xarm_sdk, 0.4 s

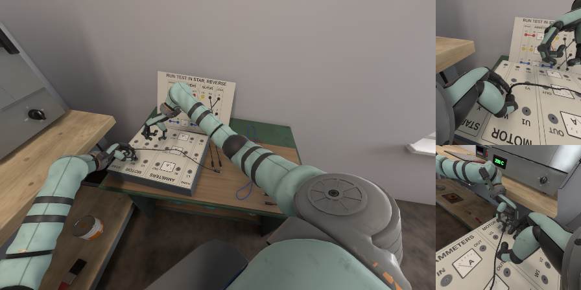R 580 -106 173, -40 25 -88, 53 85 0, 12, tips 14 22 90, 14 57 92, 5 37 63. L 609 -21 115, -17 -74 -66, -98 21 1, 0, tips 14 -28 91, 16 -46 93, 5 -36 62. Base. Head -36 41. Camera 144 -49 612, 50 -44 -75, -57 -81 9
right.set_servo_cartesian([580.1, -106.3, 173.1, 179.8, -28.2, 148.3])
right.set_gripper_position(126)
right.move_thumb(14.1, 22.2, 90.0)
right.move_index(14.2, 56.6, 91.7)
right.move_middle(5.1, 36.8, 62.6)
left.set_servo_cartesian([608.8, -20.7, 114.7, 179.0, -49.0, -101.3])
left.set_gripper_position(3)
left.move_thumb(14.3, -28.2, 91.1)
left.move_index(15.6, -45.9, 92.8)
left.move_middle(5.3, -36.4, 62.2)
base.move(0.0, 0.0, 0.0)
head.move(-35.5, 41.2)

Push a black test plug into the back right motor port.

right.set_servo_cartesian([580.2, -106.2, 173.1, 179.8, -28.2, 148.3])
right.move_thumb(14.2, 22.0, 90.0)
right.move_index(13.7, 56.6, 91.6)
right.move_middle(4.8, 36.5, 61.9)
left.set_servo_cartesian([610.1, -19.5, 112.2, 179.0, -49.0, -101.3])
left.set_gripper_position(0)
left.move_thumb(15.4, -35.3, 87.8)
left.move_index(16.7, -39.0, 88.4)
left.move_middle(5.3, -36.4, 59.2)
base.move(0.0, 0.1, 0.0)
head.move(-35.5, 41.1)
